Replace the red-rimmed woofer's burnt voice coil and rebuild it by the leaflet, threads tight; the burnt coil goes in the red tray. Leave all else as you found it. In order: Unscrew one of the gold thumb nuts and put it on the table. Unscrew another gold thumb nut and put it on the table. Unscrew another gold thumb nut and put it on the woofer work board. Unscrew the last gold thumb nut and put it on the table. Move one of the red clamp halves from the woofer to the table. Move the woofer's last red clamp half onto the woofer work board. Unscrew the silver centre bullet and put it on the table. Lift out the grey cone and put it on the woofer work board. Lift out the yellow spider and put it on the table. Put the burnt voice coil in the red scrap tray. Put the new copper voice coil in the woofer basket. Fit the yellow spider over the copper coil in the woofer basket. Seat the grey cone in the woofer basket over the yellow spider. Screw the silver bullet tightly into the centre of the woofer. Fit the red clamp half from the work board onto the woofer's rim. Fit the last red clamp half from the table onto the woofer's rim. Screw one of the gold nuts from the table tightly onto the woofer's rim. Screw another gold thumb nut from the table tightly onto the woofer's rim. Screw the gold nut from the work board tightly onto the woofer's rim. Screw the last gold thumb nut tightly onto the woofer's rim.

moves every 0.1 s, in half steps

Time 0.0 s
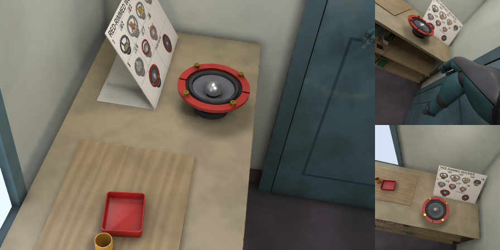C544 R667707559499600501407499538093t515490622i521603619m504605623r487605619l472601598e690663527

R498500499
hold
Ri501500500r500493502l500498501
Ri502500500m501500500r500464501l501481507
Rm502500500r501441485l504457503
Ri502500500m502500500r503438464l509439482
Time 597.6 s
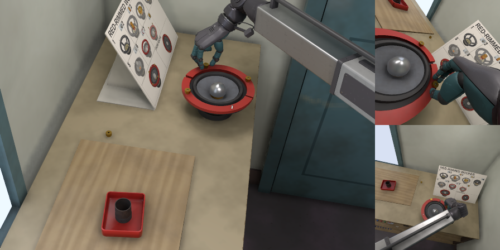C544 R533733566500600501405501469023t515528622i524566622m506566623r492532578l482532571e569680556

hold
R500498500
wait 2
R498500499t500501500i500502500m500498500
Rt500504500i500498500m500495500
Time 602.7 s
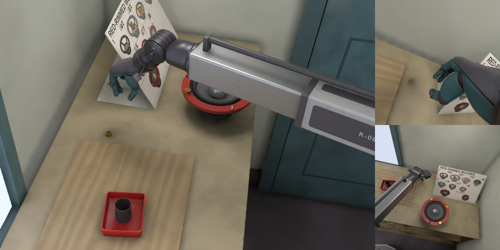C544 R469726513501600500414500551026t515527622i524568623m506568623r492531578l482532570e519674489

R424536455499486502500
R454556471497490501500
R480570486
R493576497
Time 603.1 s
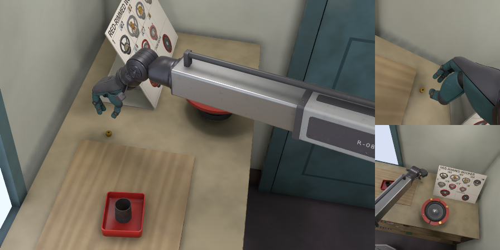C544 R461739507501600500411501546026t515527622i524568623m506568623r492531578l482532570e509683486

R500576500
R502566501
R502552501
R502528501
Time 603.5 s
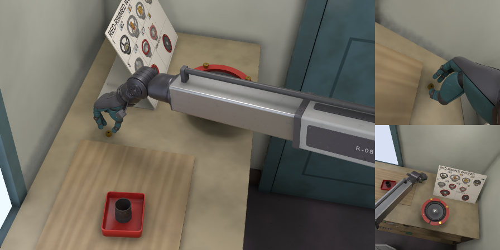C544 R461752507500600499411501546026t515527622i524568623m506568623r492531578l482532570e508696486

R499508502
hold
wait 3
R502500501
hold
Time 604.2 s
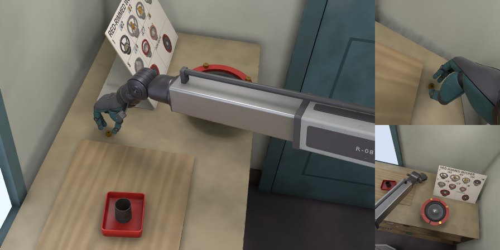C544 R461752507500600499411500546026t515527622i524568623m506568623r492531578l482532570e508697486

R501500503
hold
hold
hold
R502510501
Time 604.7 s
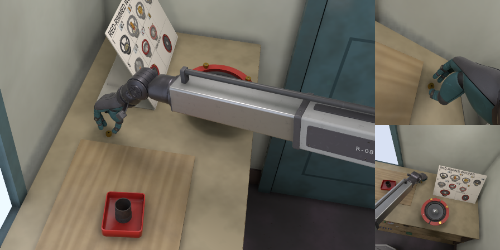C544 R461752507500600499411501546026t515527622i524568623m506568623r492531578l482532570e509697486

R500522500
R500524500
R500520500
R499512502
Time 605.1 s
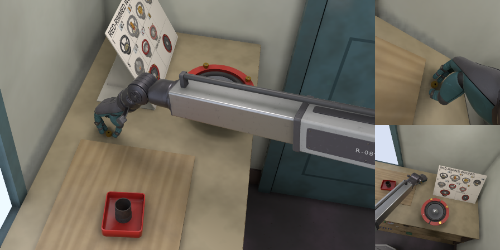C544 R461757507500600499411501546026t515527622i524568623m506568623r492531578l482532570e509701486

R499504502
hold
Rt500503500m500498500
Rt500506500i500496500m500495500
Ri500493500m500495500
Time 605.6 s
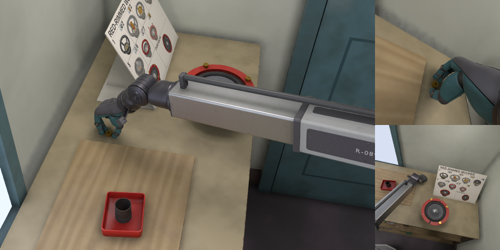C544 R461757507500600499411501546024t515528622i524568623m506567623r492531578l482532570e508702486

Rt500505500i500491500m500495500
Rt500505500i499496500m500495500
Rt500501500i499500500m500499500
Rt500505498i499499500m500497499r500499498l501500499
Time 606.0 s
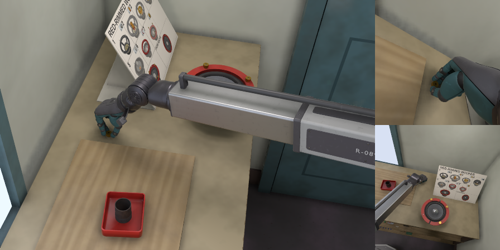C544 R461757507500600499411501546012t515534622i524561623m506561623r492531578l482532570e508702486

Rt500507497i500498500m500497498r500499496l502499496
Rt500508497i500496499m500495498
Rr500499496l502499496
Rr500499496l501499496
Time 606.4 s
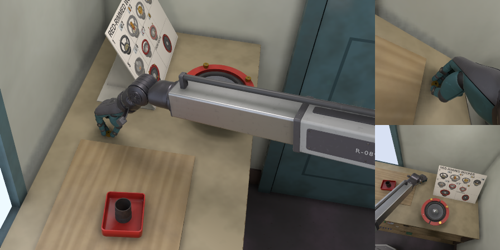C544 R461757507500600499411501546010t515535621i524560622m506561623r492530575l483531566e508702486

Rt501504499i499498500m500497499r500499496
Rr500499496
R500496500r500499496l500501499
R500474500r500500497
